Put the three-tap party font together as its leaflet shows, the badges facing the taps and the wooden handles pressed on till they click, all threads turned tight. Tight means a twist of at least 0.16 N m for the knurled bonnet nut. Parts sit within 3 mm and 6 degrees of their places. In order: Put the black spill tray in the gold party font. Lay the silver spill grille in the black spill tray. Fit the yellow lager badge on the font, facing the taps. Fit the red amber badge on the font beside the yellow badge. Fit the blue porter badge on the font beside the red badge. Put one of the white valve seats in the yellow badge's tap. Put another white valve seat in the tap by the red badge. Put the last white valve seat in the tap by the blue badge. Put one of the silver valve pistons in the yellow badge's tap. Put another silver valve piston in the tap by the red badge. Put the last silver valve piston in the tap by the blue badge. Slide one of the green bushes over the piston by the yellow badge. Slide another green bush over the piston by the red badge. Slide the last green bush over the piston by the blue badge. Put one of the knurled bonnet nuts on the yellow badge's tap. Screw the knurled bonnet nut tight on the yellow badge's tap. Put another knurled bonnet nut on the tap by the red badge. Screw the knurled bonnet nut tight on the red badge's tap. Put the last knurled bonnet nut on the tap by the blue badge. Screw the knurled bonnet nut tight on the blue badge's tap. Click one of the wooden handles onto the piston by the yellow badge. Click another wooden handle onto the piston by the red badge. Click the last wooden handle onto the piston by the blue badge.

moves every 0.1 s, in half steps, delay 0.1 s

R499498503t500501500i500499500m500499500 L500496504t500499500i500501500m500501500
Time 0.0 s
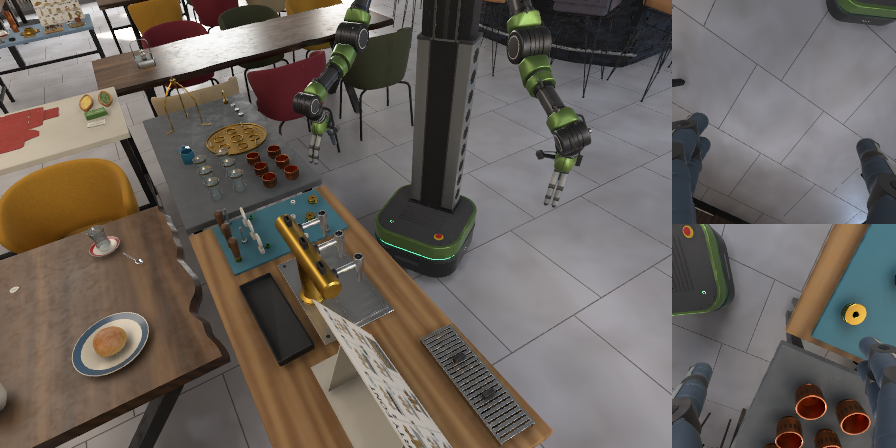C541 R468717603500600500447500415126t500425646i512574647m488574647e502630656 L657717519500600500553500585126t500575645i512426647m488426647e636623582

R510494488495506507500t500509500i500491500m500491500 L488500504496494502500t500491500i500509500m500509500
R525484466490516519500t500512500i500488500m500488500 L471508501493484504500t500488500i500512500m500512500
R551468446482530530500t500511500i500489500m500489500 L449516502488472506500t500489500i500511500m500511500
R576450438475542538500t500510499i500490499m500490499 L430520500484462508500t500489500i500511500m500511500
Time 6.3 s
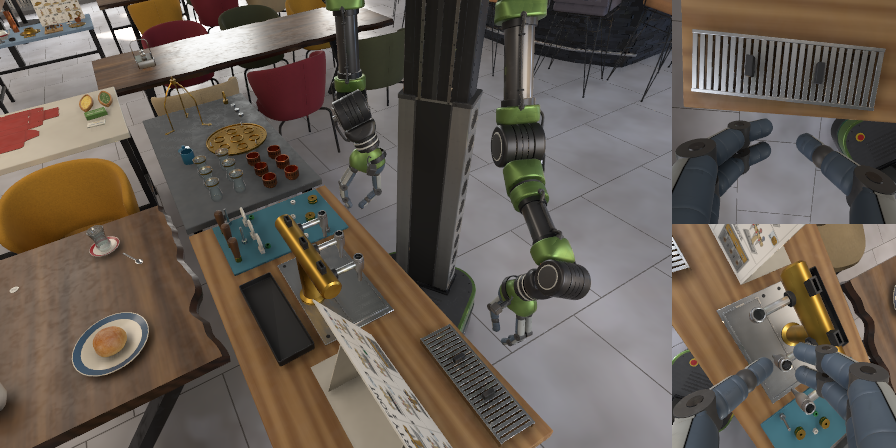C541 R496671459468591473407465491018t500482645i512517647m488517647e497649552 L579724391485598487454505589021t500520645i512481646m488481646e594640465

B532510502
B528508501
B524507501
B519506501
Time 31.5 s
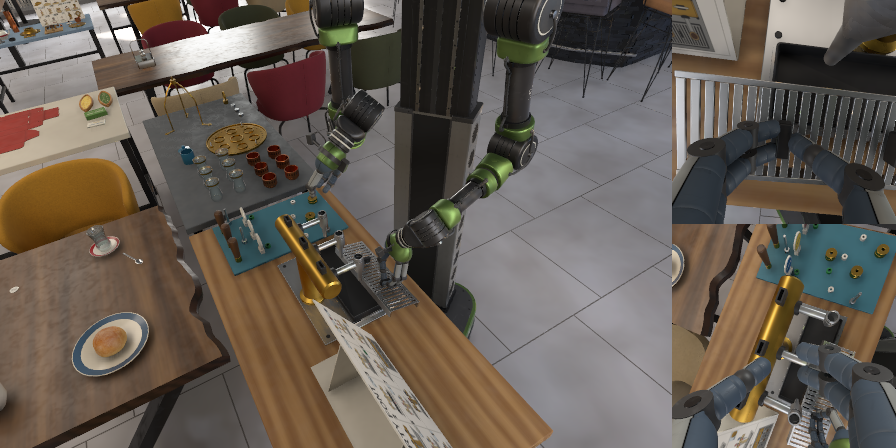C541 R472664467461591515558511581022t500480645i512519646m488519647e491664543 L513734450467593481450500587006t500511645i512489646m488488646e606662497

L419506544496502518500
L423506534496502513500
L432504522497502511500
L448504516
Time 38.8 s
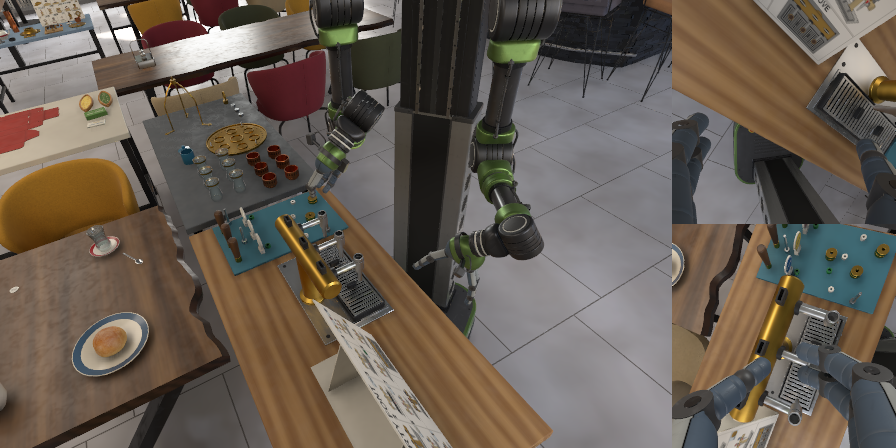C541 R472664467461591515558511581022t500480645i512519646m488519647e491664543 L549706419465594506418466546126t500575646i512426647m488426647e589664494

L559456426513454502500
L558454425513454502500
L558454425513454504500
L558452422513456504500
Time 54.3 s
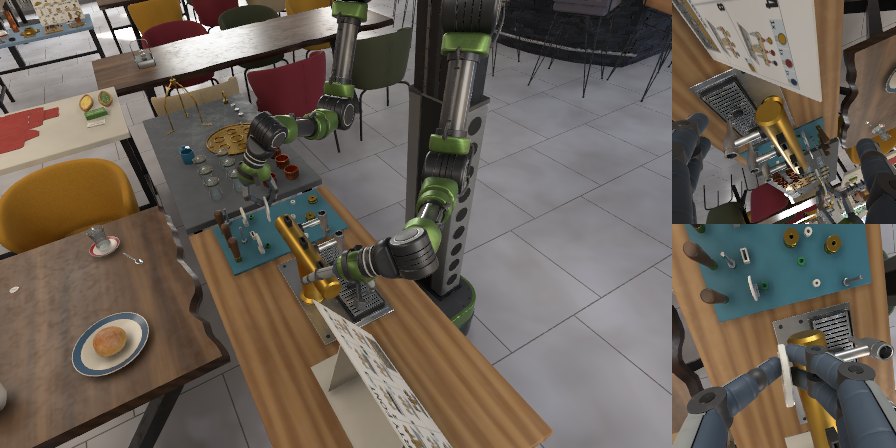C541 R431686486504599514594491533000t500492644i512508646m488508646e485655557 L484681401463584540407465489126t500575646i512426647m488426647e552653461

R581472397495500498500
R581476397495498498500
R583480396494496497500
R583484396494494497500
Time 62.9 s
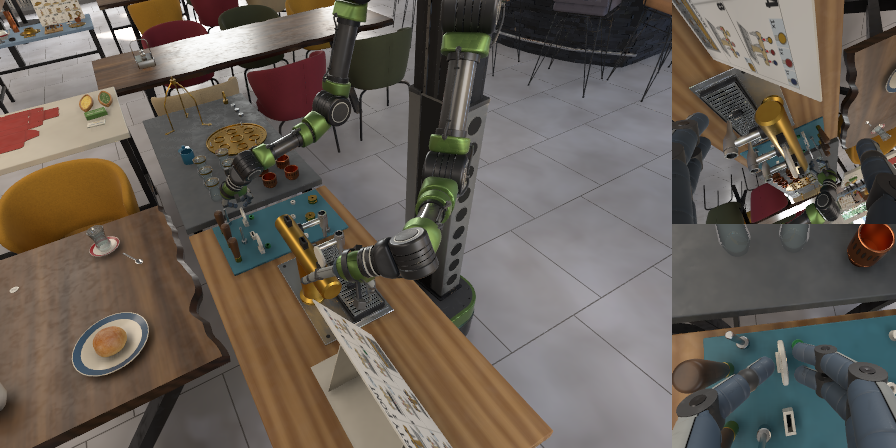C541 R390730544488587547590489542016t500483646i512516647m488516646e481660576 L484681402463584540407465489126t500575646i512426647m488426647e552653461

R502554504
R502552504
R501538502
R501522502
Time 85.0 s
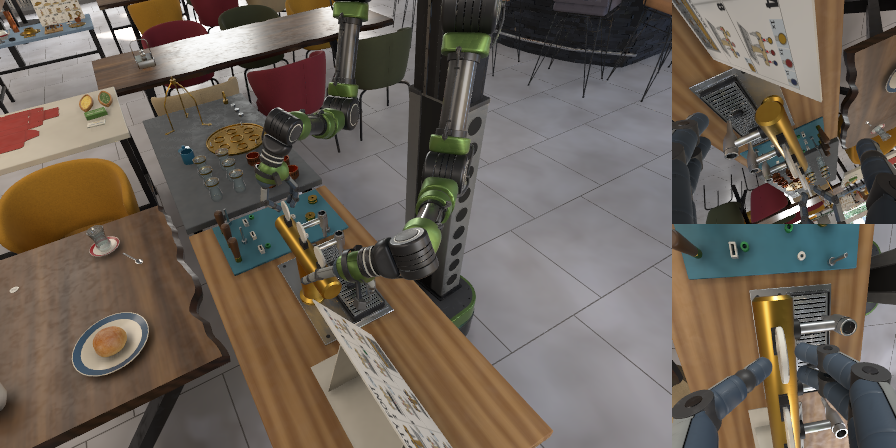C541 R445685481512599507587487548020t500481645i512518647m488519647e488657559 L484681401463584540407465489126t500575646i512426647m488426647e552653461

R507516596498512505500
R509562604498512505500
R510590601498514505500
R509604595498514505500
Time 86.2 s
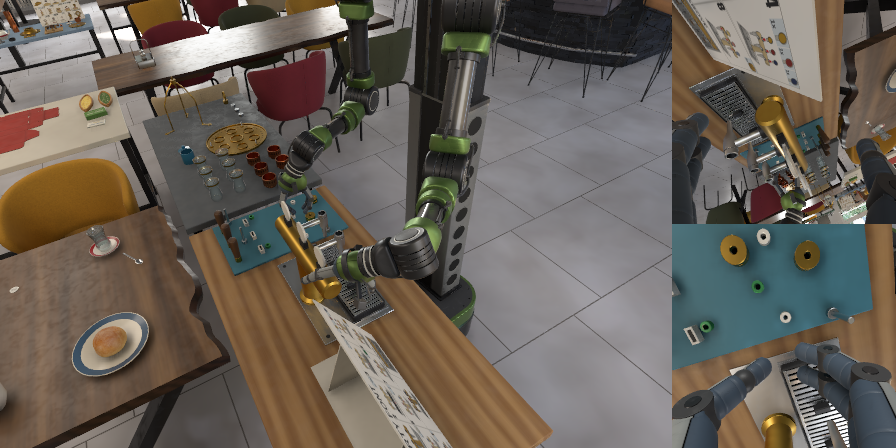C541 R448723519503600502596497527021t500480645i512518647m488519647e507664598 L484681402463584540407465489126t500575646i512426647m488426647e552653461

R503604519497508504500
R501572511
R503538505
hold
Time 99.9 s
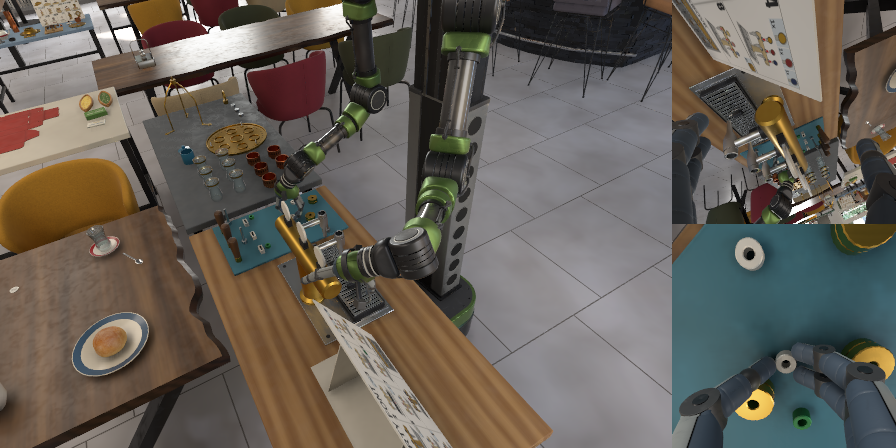C541 R434752551501600500599499487013t500484646i512515647m488515646e513663600 L484681402463584540407465489126t500575646i512426647m488426647e552653461

Ri500500499m500498500
Rt500505498i500496498m500498499
hold
R501496502i500496499
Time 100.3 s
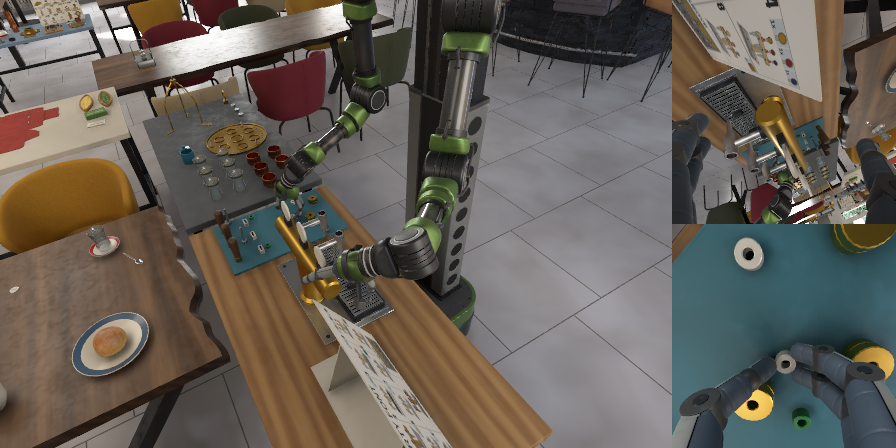C541 R434753551501600500599499487011t500485646i512514646m488513647e513663600 L484681402463584540407465489126t500575646i512426647m488426647e552653461

R501488502
R501478502t500504499
R501470502
R501472502
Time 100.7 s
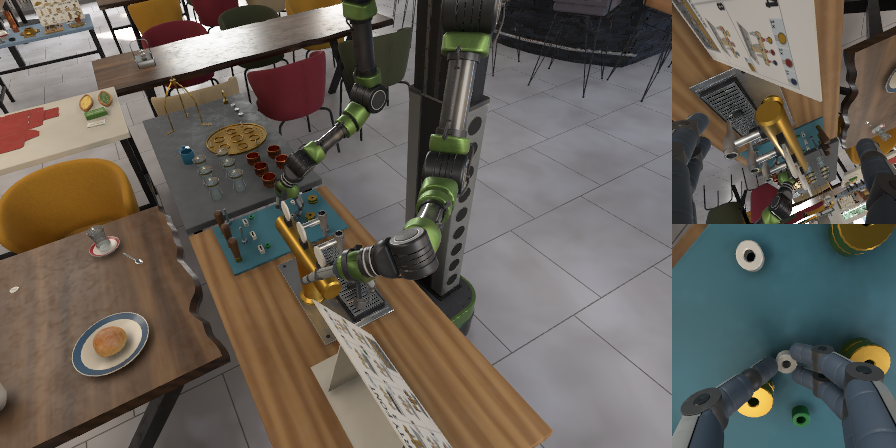C541 R434751551501600500599499487010t500486645i512514646m488514647e513663601 L484681402463584540407465489126t500575646i512426647m488426647e552653461

hold
hold
hold
hold
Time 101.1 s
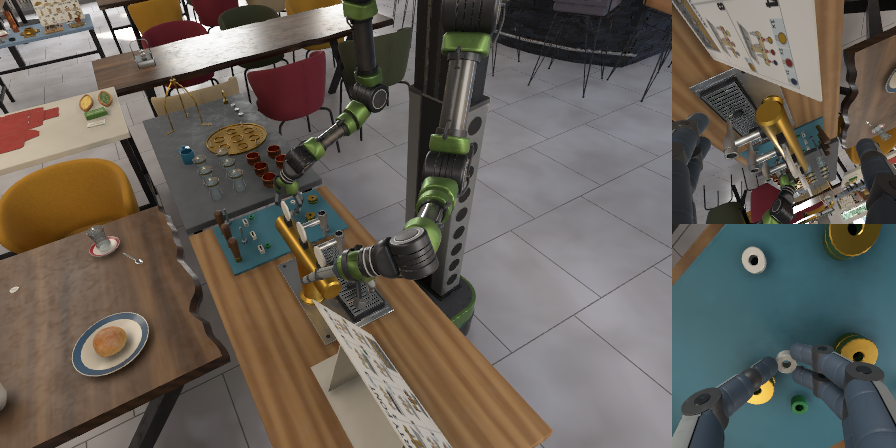C541 R434748551501600500599499487010t500486646i512514646m488514647e514663601 L484681402463584540407465489126t500575646i512426647m488426647e552653461

R508468489500492500500
R516434474500486500500
R528406454500478500500
R539398437499476498500m500497499
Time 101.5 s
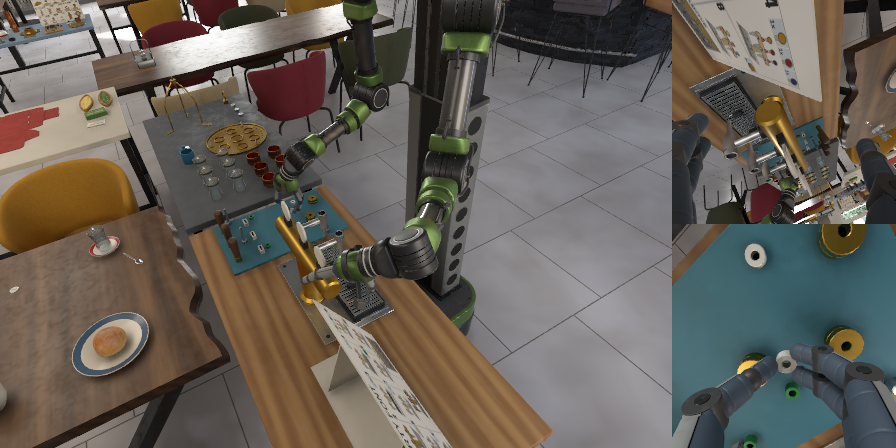C541 R436741549501600500600499492010t500486646i512514646m488514647e515663602 L484681402463584540407465489126t500575646i512426647m488426647e552653461

R548396423499474498500
R552400414499472498500
R555402410499472498500
R556406408499472498500
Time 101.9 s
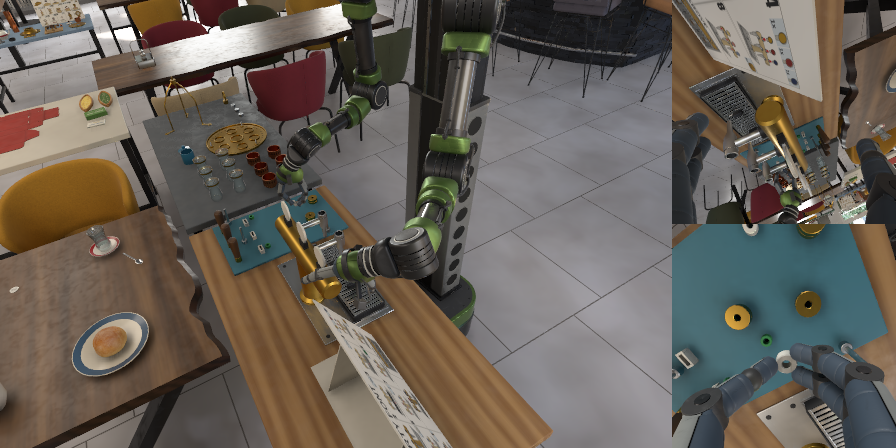C541 R444724536501600500600499507010t500486646i512514646m488514647e514663605 L484681402463584540407465489126t500575646i512426647m488426647e552653461

R556408405496472497500
R559412401498472496500
R560416399498474496500
R562420398499474498500
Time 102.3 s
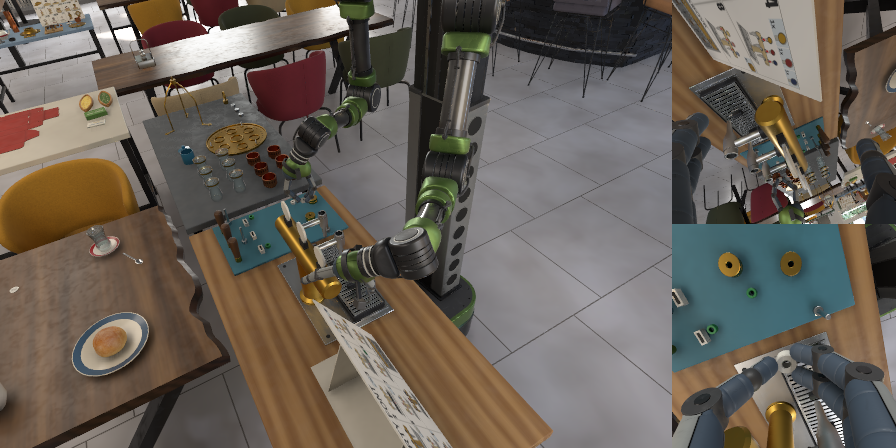C541 R453709519501600500597499524010t500486646i512514646m488514647e508664601 L484681402463584540407465489126t500575646i512426647m488426647e552653461

R562424398499472498500
R562426395499472498500
R565432391498472496500
R567440391498472496500
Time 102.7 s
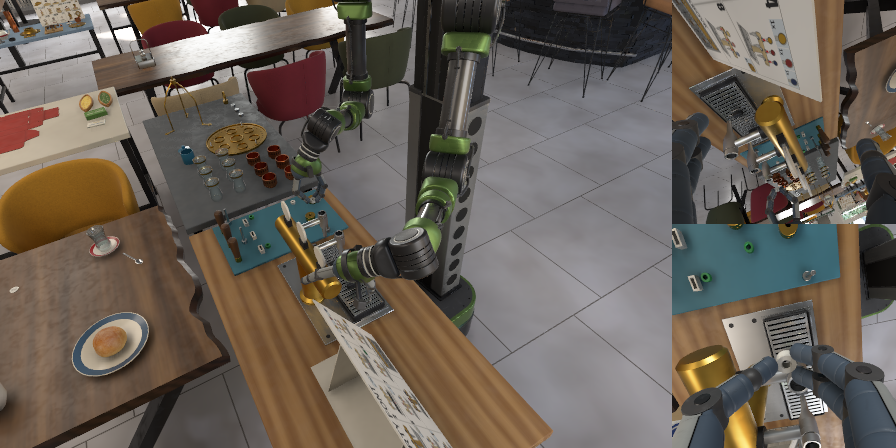C541 R463696501502600500592498539010t500486646i512514646m488514647e503664590 L484681401463584540407465489126t500575646i512426647m488426647e552653461

R569452387499472498500
R569468387499472498500
R567502391497474499500
R559536401497476499500
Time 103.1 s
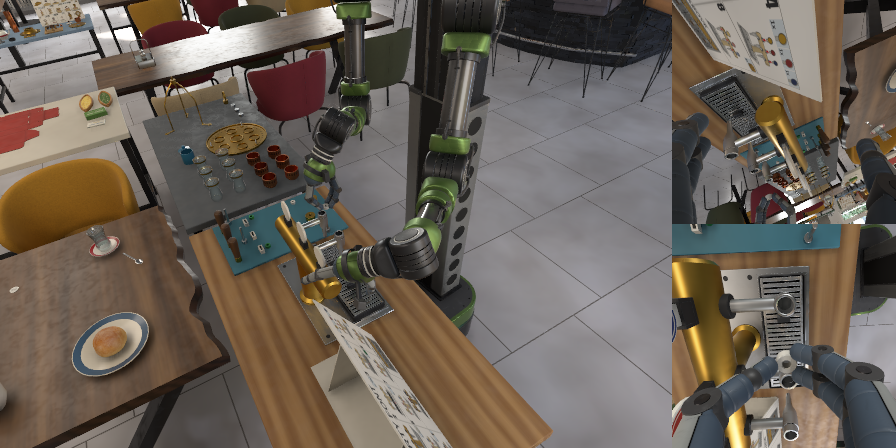C541 R475689482503600500585498553010t500486646i512514646m488514647e501662574 L484681401463584540407465489126t500575646i512426647m488426647e552653461

R543558432497482499500
R525564462
R510548488
hold
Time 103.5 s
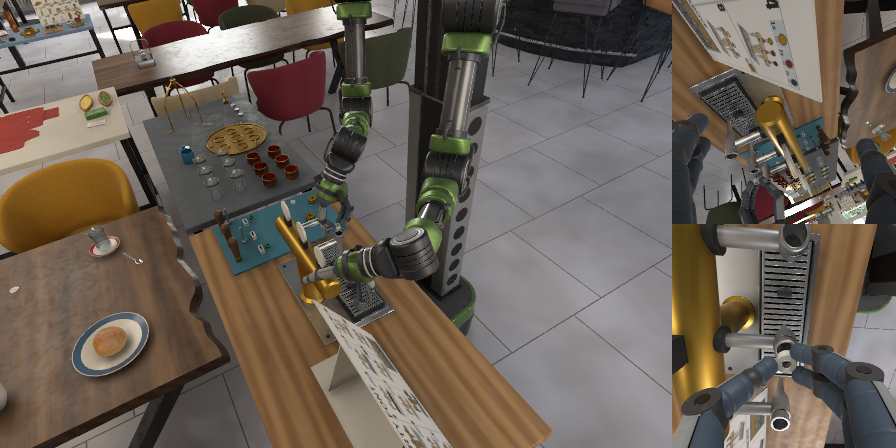C541 R482698470503600500579498561010t500486646i512514646m488514647e501660565 L484681401463584540407465489126t500575646i512426647m488426647e552653461

Ri500497500m500496499
hold
R501500502
hold
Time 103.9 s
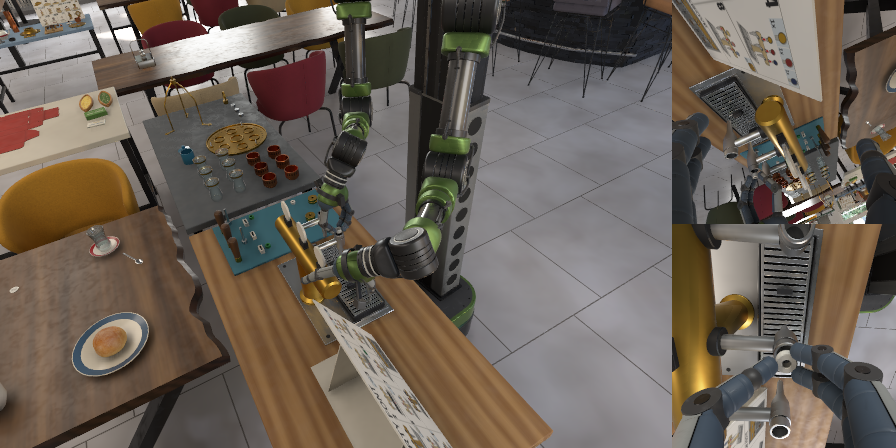C541 R482700470503600499579498561010t500486646i512514647m488513647e502660566 L484681402463584540407465489126t500575646i512426647m488426647e552653461

R501500502502500499500
R502502504504500498500
R502504504504500500500
R502506504
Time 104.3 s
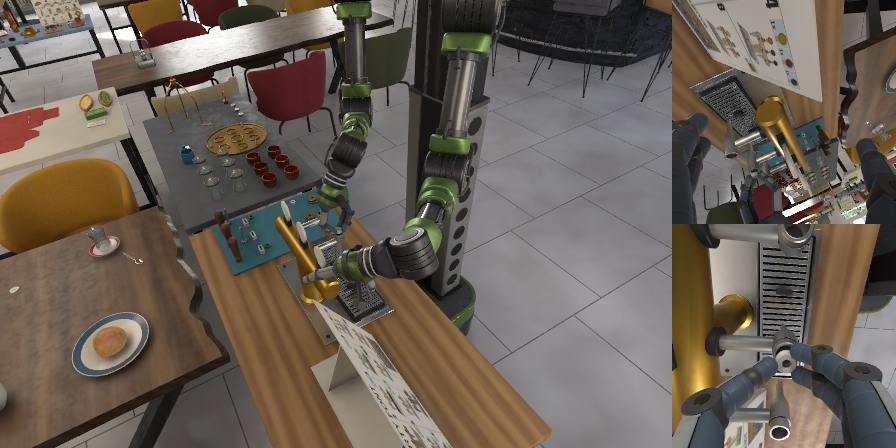C541 R482700470504600501579497561010t500486646i512514647m488513647e501660565 L484681401463584540407465489126t500575646i512426647m488426647e552653461

R501506502502500499500
R501506502
R499504503
hold
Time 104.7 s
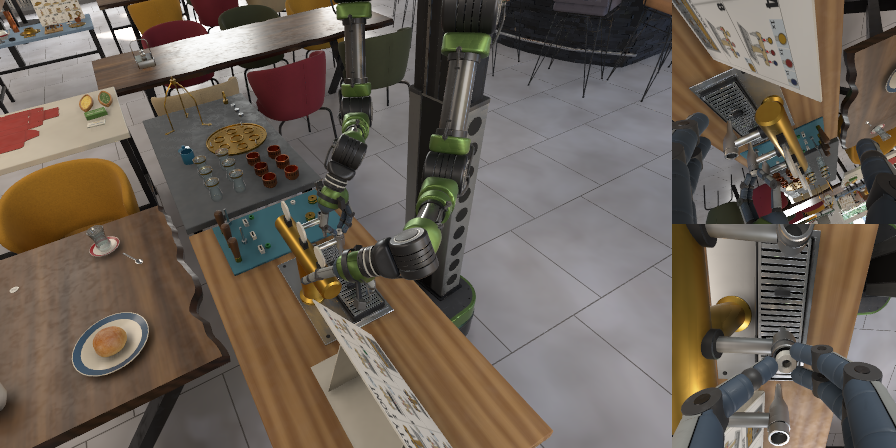C541 R482702470504600502579496561010t500486646i512514647m488513647e501660565 L484681401463584540407465489126t500575646i512426647m488426647e552653461

hold
hold
hold
R502500504
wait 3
Rt500503499m500497499
Rt500501500i500499500m500499500
Rt500499500i500501500m500501500
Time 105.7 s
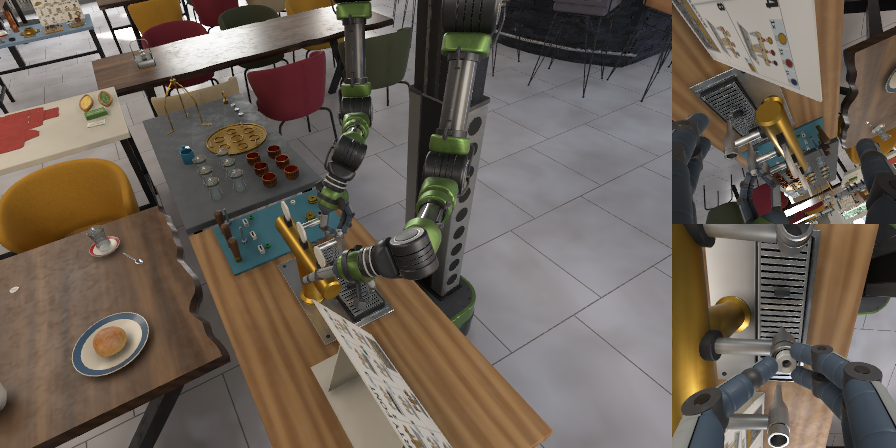C541 R482702470504600502579496561010t500486646i512514647m488513647e501660565 L484681401463584540407465489126t500575646i512426647m488426647e552653461

Rt500498500i500502500m500502500
Rt500497500i500504500m500504500
Rt500496500i500505500m500505500
Rm500503500
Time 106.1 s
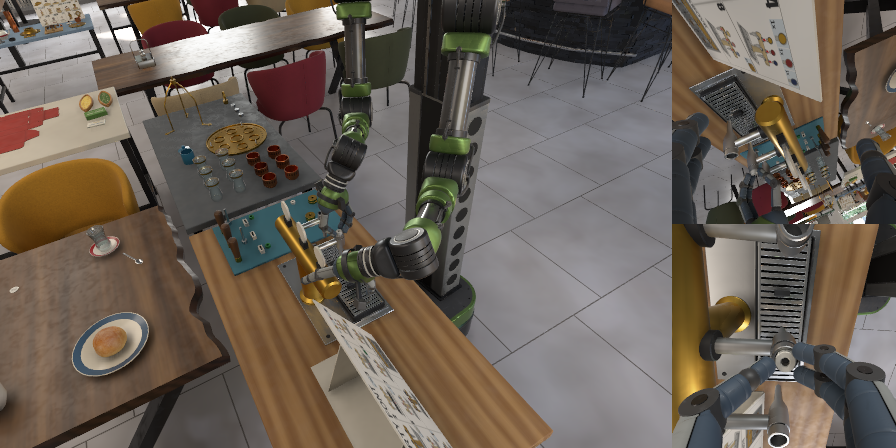C541 R482702470504600502579496561016t500483646i512517648m488516647e501660565 L484681401463584540407465489126t500575646i512426647m488426647e552653461

Ri500502500
Ri500500499
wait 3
R497476508500506500500
R491456518500512500500
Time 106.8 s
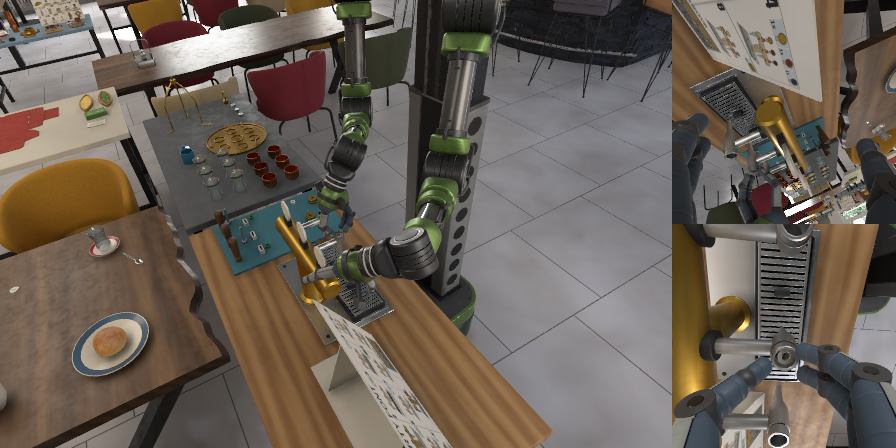C541 R482702470504600502579496561021t500481646i512519647m488518647e501660565 L484681401463584540407465489126t500575646i512426647m488426647e552653461

R477446551501524502500
R461452586501532502500
R448474615501540502500
R443498629501542502500
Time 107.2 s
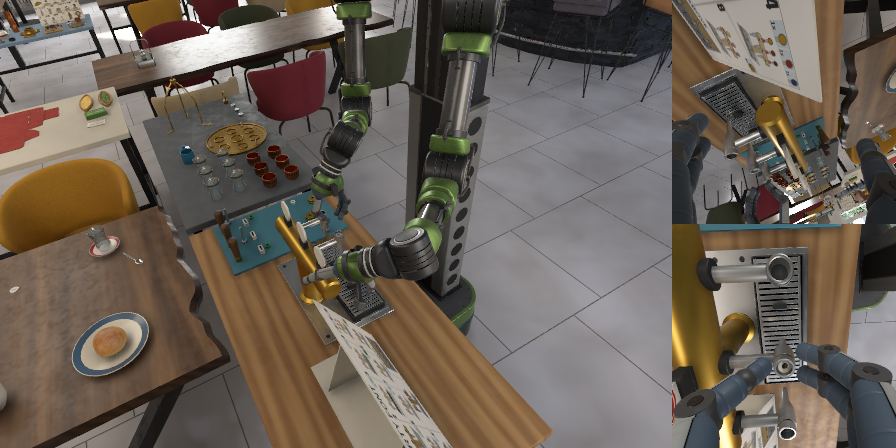C541 R478694479504600501587496549021t500480646i512519647m488518647e501661568 L484681401463584540407465489126t500575646i512426647m488426647e552653461

R441518633501544502500
R441530633501542502500
R442538630501544502500
R442544627501542502500
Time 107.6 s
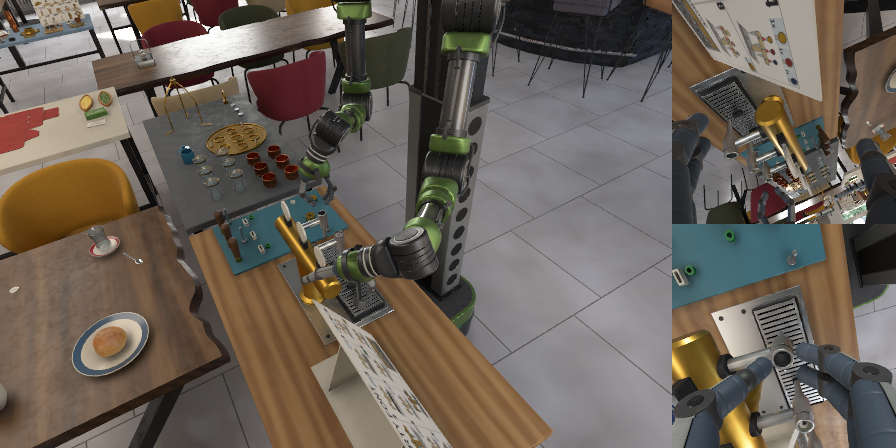C541 R467697500503600500596497526021t500480646i512519647m488518647e502664584 L484681402463584540407465489126t500575646i512426647m488426647e552653461

R444548626501544502500
R443552625501544502500
R443556625501544502500
R445558624502542504500
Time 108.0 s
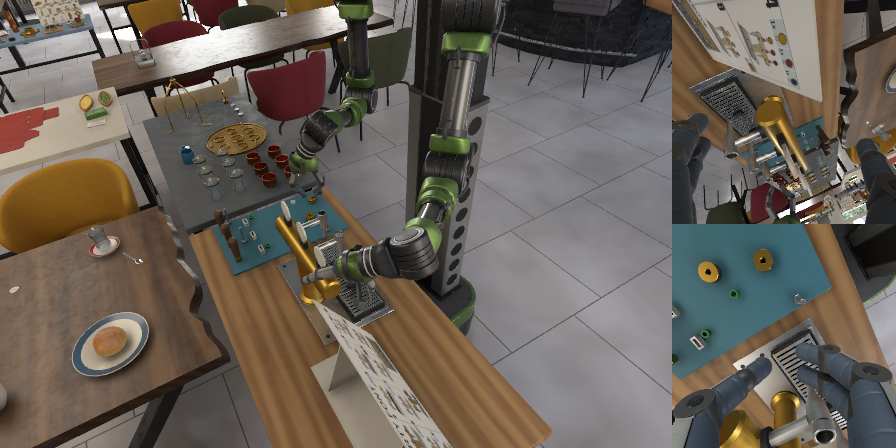C541 R458705521503600500600497501021t500480646i512519647m488518647e506664599 L484681402463584540407465489126t500575646i512426647m488426647e552653461

R447560623502542504500
R446564621502542504500
R448568620501544502500
R449570617501544502500
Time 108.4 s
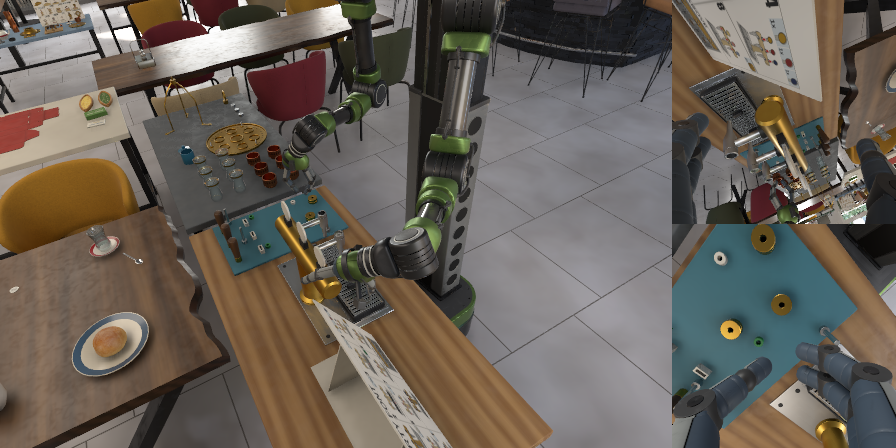C541 R448716541502600499597498476021t500480646i512519647m488518647e514663607 L484681402463584540407465489126t500575646i512426647m488426647e552653461

R449574615501544502500
R450578612502542504500
R451584609502542504500
R455588600502538504500
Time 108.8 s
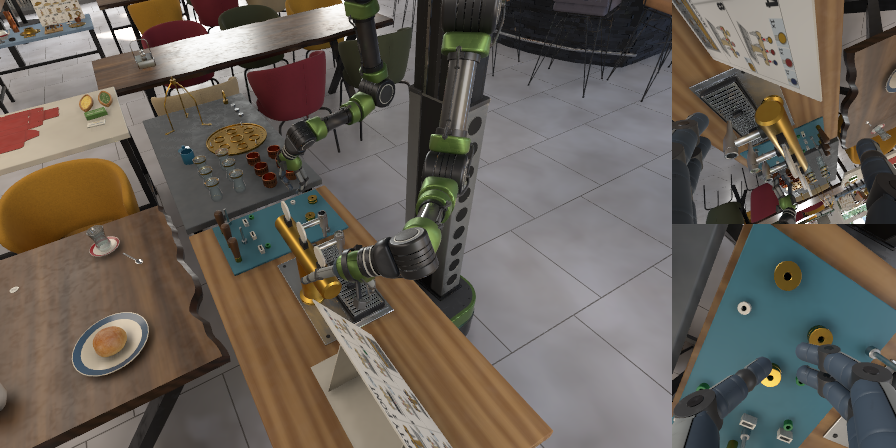C541 R439728560502600499588498452021t500480646i512519647m488518647e520662607 L484681402463584540407465489126t500575646i512426647m488426647e552653461

R464584578502528504500
R476572553
R488548529
hold
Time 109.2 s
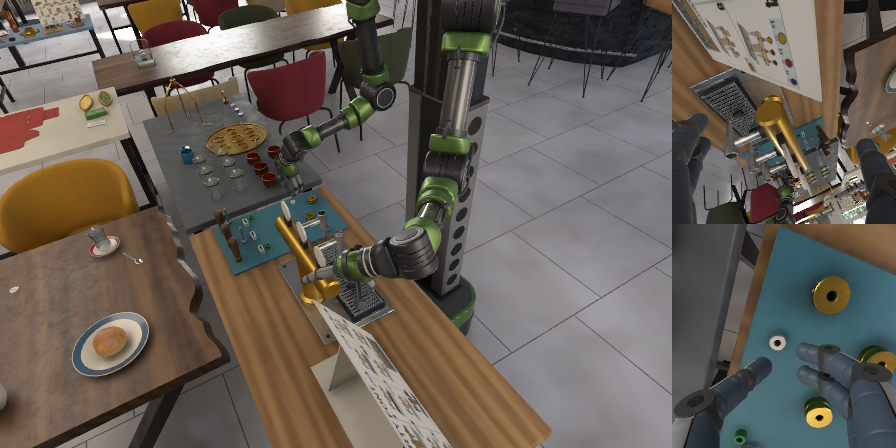C541 R434742573501600499580499440021t500480646i512519647m488518647e521662602 L484681402463584540407465489126t500575646i512426647m488426647e552653461

hold
R499500503500500500500
hold
R500500500
R498506501
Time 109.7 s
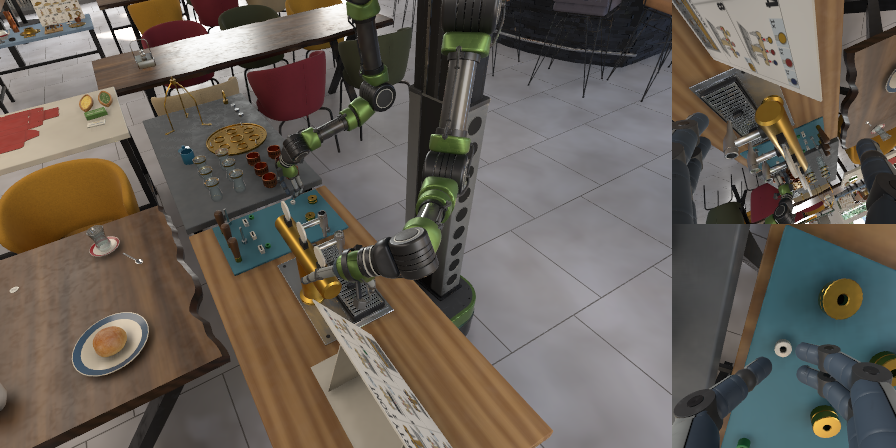C541 R433744574500600500580499439021t500480646i512519647m488518647e521662601 L484681402463584540407465489126t500575646i512426647m488426647e552653461

R496516502
R495530503
R496540502
R499542503
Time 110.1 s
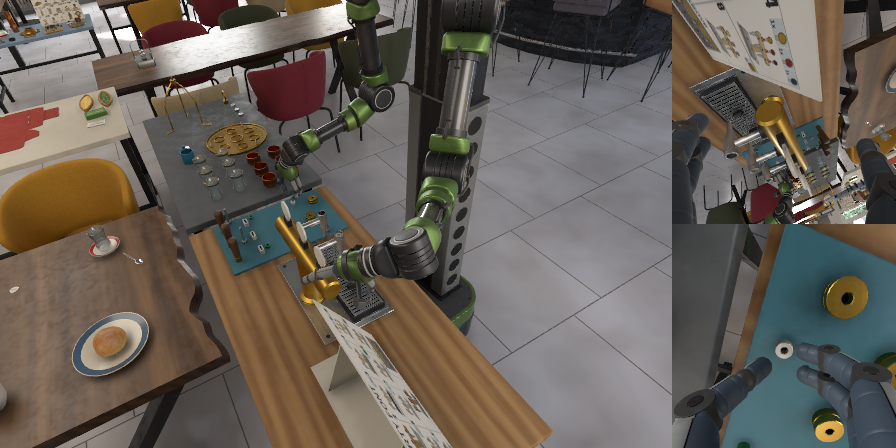C541 R433746574500600499580499439021t500480646i512519647m488518647e519663601 L484681402463584540407465489126t500575646i512426647m488426647e552653461

R501534502
R501522502
hold
hold
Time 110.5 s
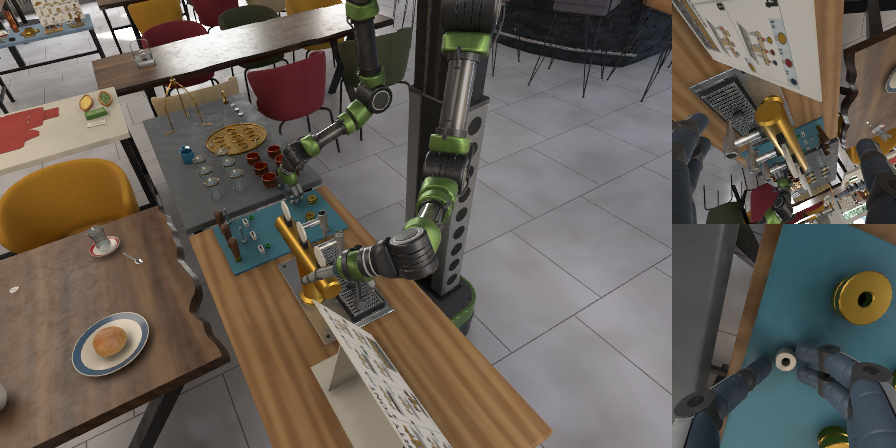C541 R432752574501600500580499439021t500480646i512519647m488518647e517663599 L484681402463584540407465489126t500575646i512426647m488426647e552653461

hold
hold
Rt500505500i500496500m500495500
Rt500506500i500495500m500494500
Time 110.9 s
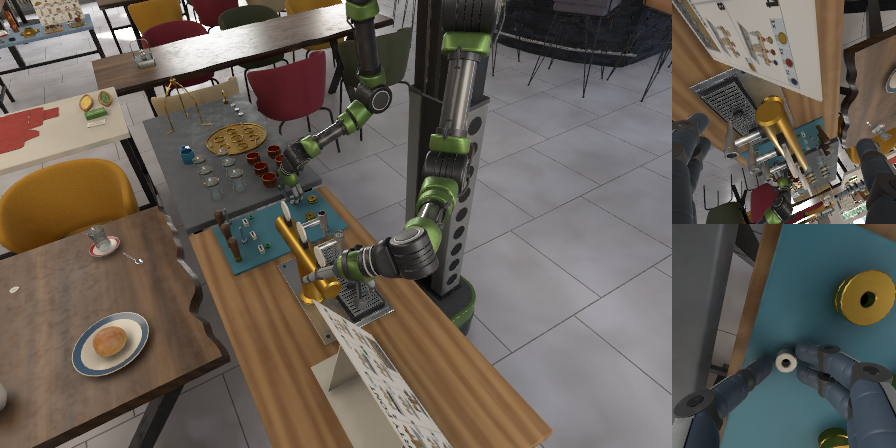C541 R432753574500600500580500439020t500481646i512519647m488518647e517663599 L484681402463584540407465489126t500575646i512426647m488426647e552653461

Ri500495500
Rt500507499i500495500m500494500
Rt500507499i500495500m500494500
Rt500502499i500499500m500497500
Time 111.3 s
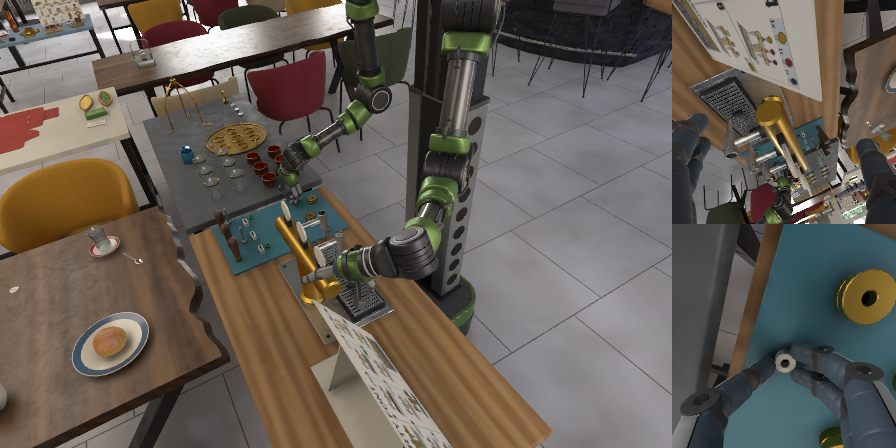C541 R432752574500600500580500439012t500484646i512514647m488513647e517663599 L484681402463584540407465489126t500575646i512426647m488426647e552653461

Rt500505498i500497498m500497498
hold
R504500503t500507498i500496499
R504494503m500497499
R504486503
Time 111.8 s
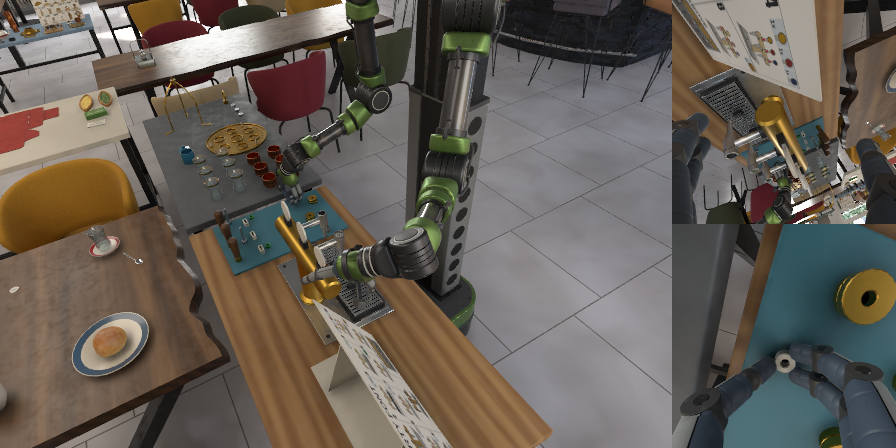C541 R432752574500600500580500439010t500485646i512513646m488511647e517663599 L484681402463584540407465489126t500575646i512426647m488426647e552653461

R501476502
R501470502i500494498
R501476502
R501486502
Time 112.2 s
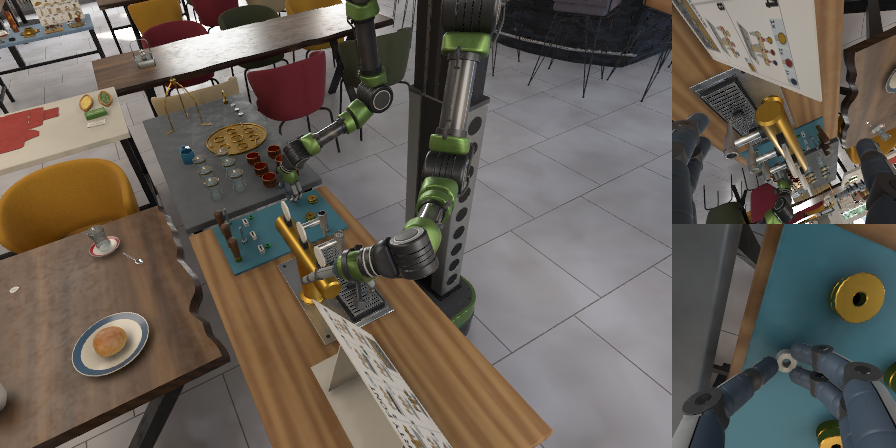C541 R433749574500600499580499439009t500486646i512514647m488512647e518663600 L484681402463584540407465489126t500575646i512426647m488426647e552653461

hold
hold
hold
R507472487500488500500
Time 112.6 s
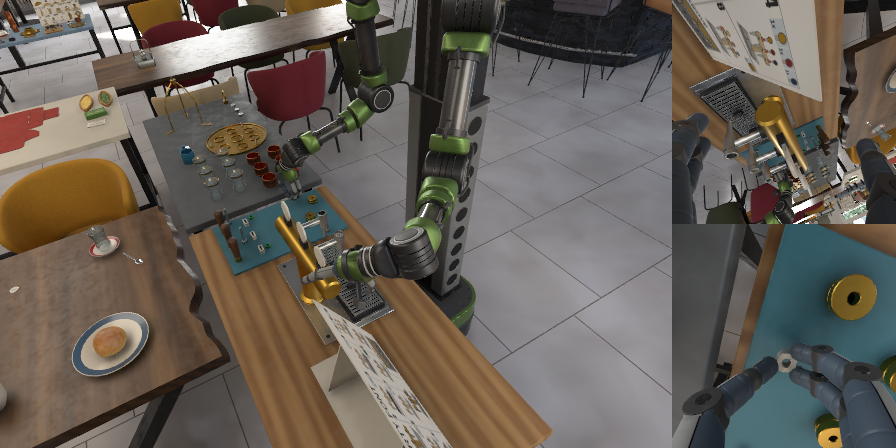C541 R433748574501600500580499439009t500486646i512514647m488512647e519663600 L484681402463584540407465489126t500575646i512426647m488426647e552653461

R513442473502476499500
R525420449501464497500
R534414430501458497500
R540416413501454497500
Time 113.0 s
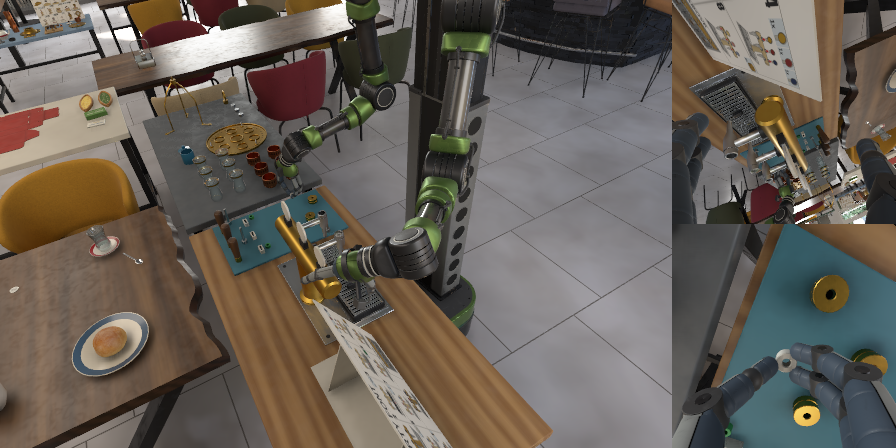C541 R435738568501600500587499451009t500486646i512514647m488511647e521662603 L484681402463584540407465489126t500575646i512426647m488426647e552653461

R543420405501452497500
R545426400500452496500
R546430399502454495500
R547432396502454495500
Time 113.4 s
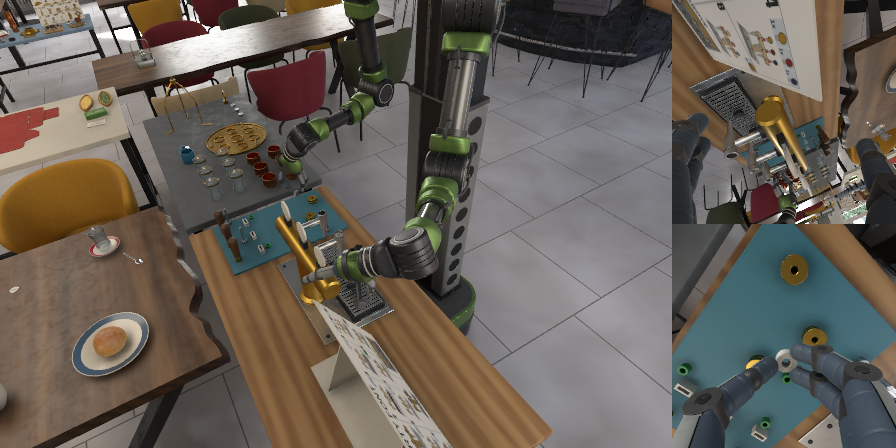C541 R441727554502600502596499473009t500486646i512514647m488511647e520662608 L484681402463584540407465489126t500575646i512426647m488426647e552653461

R549434395500452496500
R550438393500452496500
R552440392500452496500
R551442390500452496500
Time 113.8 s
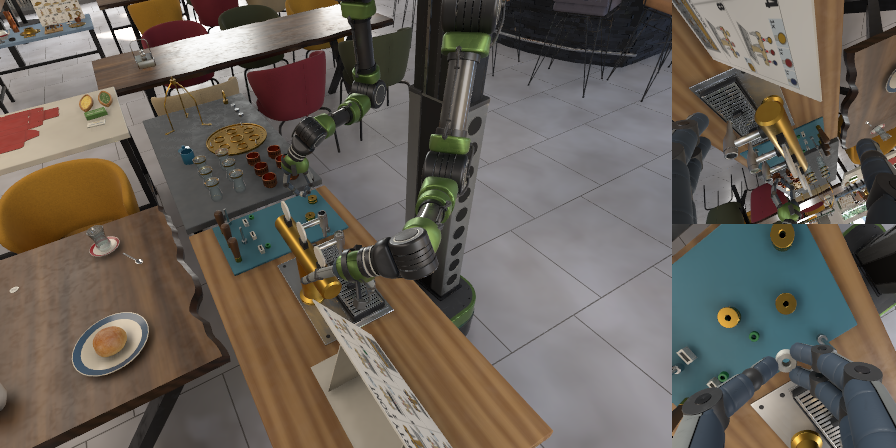C541 R450714534503600504600497504009t500486646i512514647m488511647e513663606 L484681402463584540407465489126t500575646i512426647m488426647e552653461

R551444390500452496500
R550446388500454496500
R552450387500454496500
R553454386501454497500
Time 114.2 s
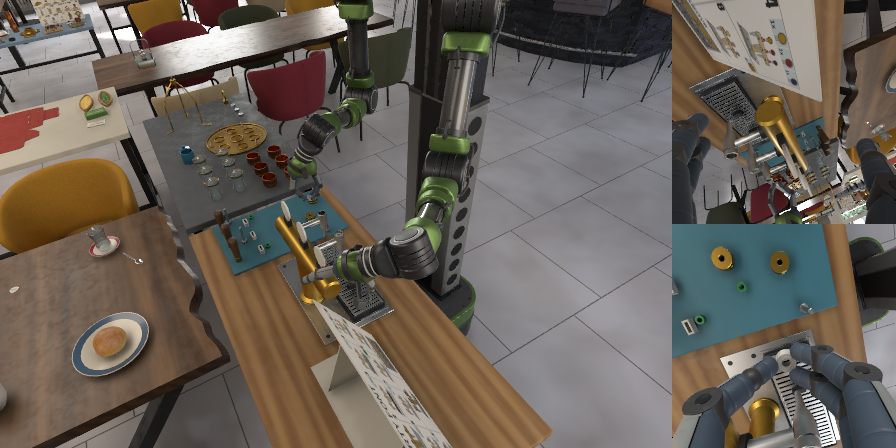C541 R459705515504600506595495531009t500486646i512514647m488511647e506664598 L484681402463584540407465489126t500575646i512426647m488426647e552653461

R553462391503454496500
R546476406501466497500
R534492428
R521500458t500504499i500494497
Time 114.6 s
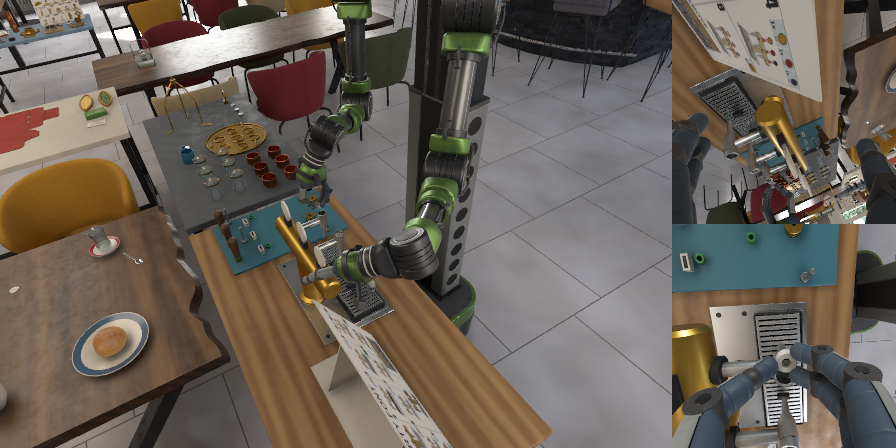C541 R467700497503600508585493552009t500486646i512514647m488511647e502664585 L484681401463584540407465489126t500575646i512426647m488426647e552653461

hold
hold
hold
hold
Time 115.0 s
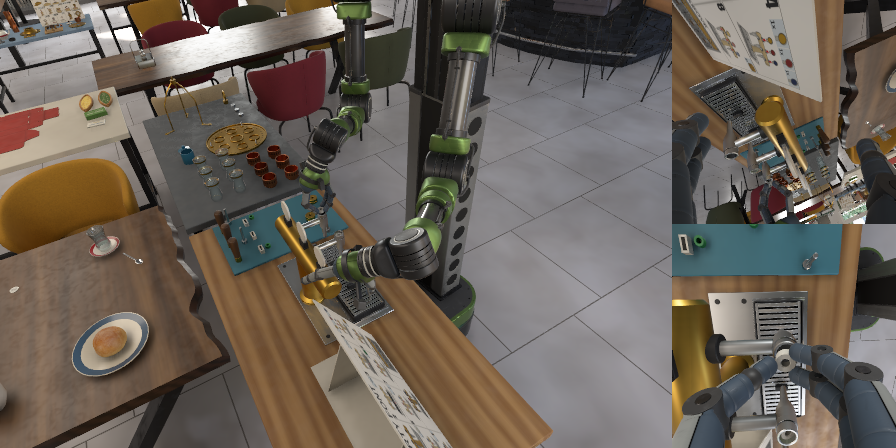C541 R469700493504600508584493554009t500485646i512513646m488511647e501663580 L484681402463584540407465489126t500575646i512426647m488426647e552653461

hold
R503500505492500502500
R504500507485500506500
R505502509480500508500
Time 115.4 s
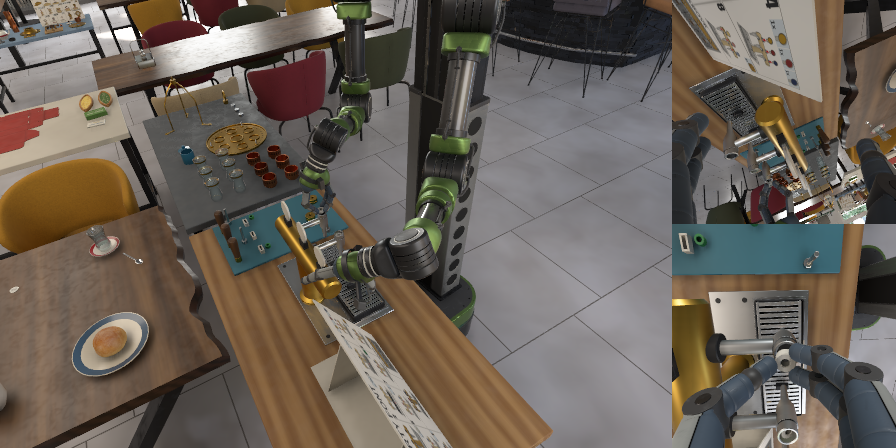C541 R469700493503600506584494554009t500485646i512513646m488511647e501663581 L484681401463584540407465489126t500575646i512426647m488426647e552653461

R503504510478500509500
R502506508483500507500
R501508506
R501506502
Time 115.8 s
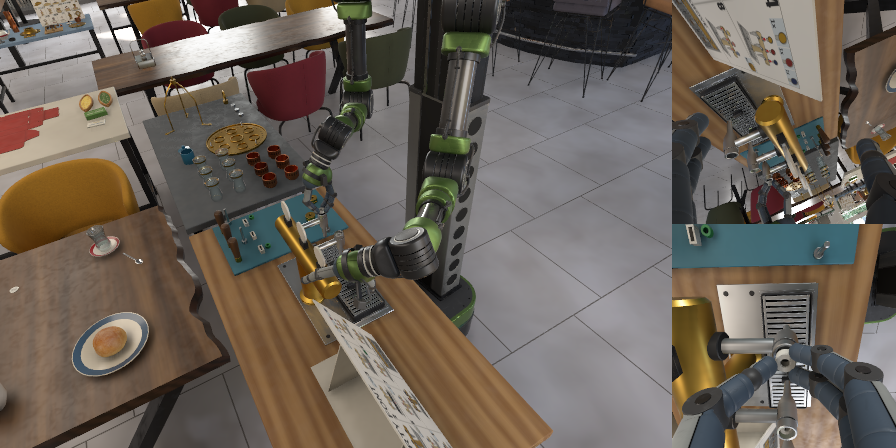C541 R469701494498600495584504554009t500485646i512513646m488511647e503664589 L484681402463584540407465489126t500575646i512426647m488426647e552653461

R501506502
hold
hold
hold
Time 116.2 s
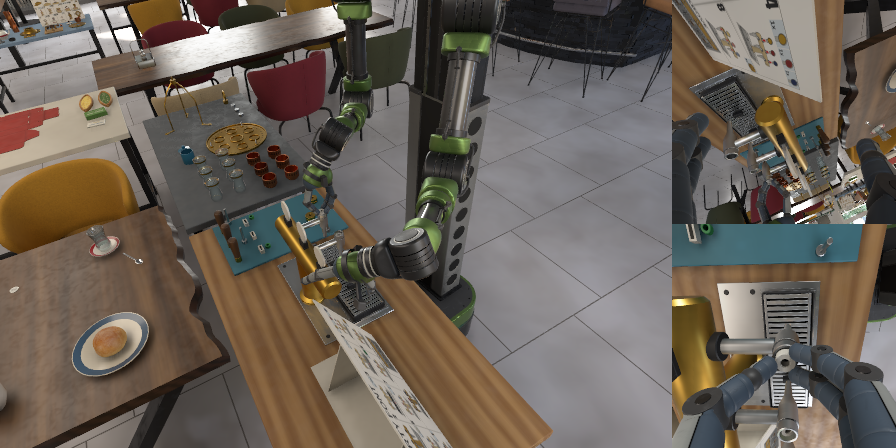C541 R469702494498600494584505554009t500485646i512513646m488511647e503664590 L484681401463584540407465489126t500575646i512426647m488426647e552653461

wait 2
Rt500503499i500498500m500499500
Rt500499500i500499500m500499500
Rt500498500i500501500m500502500
Rt500497500i500503500m500503500
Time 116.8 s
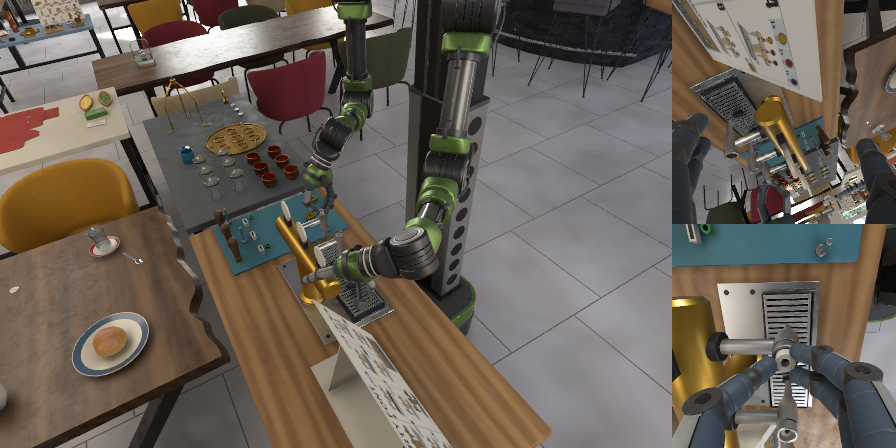C541 R469702494498600494584505554010t500485646i512514647m488511647e503664590 L484681401463584540407465489126t500575646i512426647m488426647e552653461

Rt500497500i500504500m500505500
Rt500496500i500506500m500506500
Rt500497499i500503500
Rt500499499i500501500
